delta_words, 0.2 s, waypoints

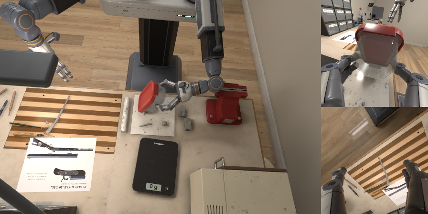R -382 671 477, 1 100 0, 83 -1 -56, 126, tips 0 -75 146, 12 74 147, -12 74 147. L 42 733 393, -95 30 -12, -15 -7 99, 72, tips 0 46 145, 12 -43 146, -12 -44 147. Camera 851, 7 90 43, 100 -7 0

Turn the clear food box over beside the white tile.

R right 0 L right 0 tipaway 0 close 15t500484498i500511499m500513499
